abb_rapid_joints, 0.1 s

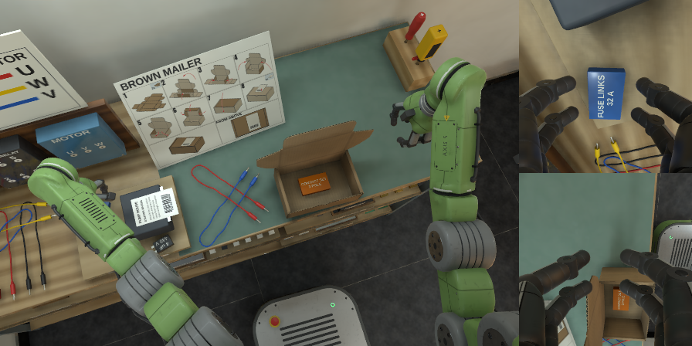R joints 12 0 85 34 119 150 -74, 550 -294 221, 9 0 -100, -100 0 -9, 30, tips 18 -23 147, 18 23 147, -18 23 146, -18 -23 146. L joints 32 56 -2 41 141 112 93, 599 535 80, 2 6 -100, -95 30 0, 60, tips 18 38 147, 18 -38 147, -18 -38 146, -18 37 147. Torso joints 771. Base. Camera 259 161 1092, 30 -8 -95, -26 -97 0
T_ROB_R: MoveAbsJ [12.3,-0.3,85.1,33.7,119.5,149.7,-73.6], vmax, fine, tool0;
T_ROB_R: g_MoveTo 29.8;
T_ROB_R: Set_thumb [18.4,-22.8,146.7];
T_ROB_R: Set_index [18.4,23.0,146.8];
T_ROB_R: Set_middle [-18.4,23.1,146.4];
T_ROB_R: Set_ring [-18.4,-23.0,146.4];
T_ROB_L: MoveAbsJ [32.2,55.7,-1.8,41.2,141.0,112.3,93.2], vmax, fine, tool0;
T_ROB_L: g_MoveTo 60.4;
T_ROB_L: Set_thumb [18.5,38.4,146.9];
T_ROB_L: Set_index [18.4,-38.0,146.6];
T_ROB_L: Set_middle [-18.4,-37.6,146.4];
T_ROB_L: Set_ring [-18.4,37.3,146.9];
Set_torso [770.7];
Set_base [0.0,0.0,0.0];

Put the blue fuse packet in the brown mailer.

T_ROB_R: g_MoveTo 30.1;
T_ROB_R: Set_thumb [18.5,-23.7,146.5];
T_ROB_R: Set_index [18.4,23.7,146.3];
T_ROB_R: Set_middle [-18.4,23.6,146.8];
T_ROB_R: Set_ring [-18.4,-23.6,146.4];
T_ROB_L: MoveAbsJ [32.1,55.9,-2.5,40.7,141.6,110.5,94.2], vmax, fine, tool0;
T_ROB_L: g_MoveTo 60.1;
T_ROB_L: Set_index [18.4,-37.9,146.8];
T_ROB_L: Set_middle [-18.4,-37.9,146.4];
T_ROB_L: Set_ring [-18.4,37.5,147.0];
Set_base [-0.1,-0.1,0.0];
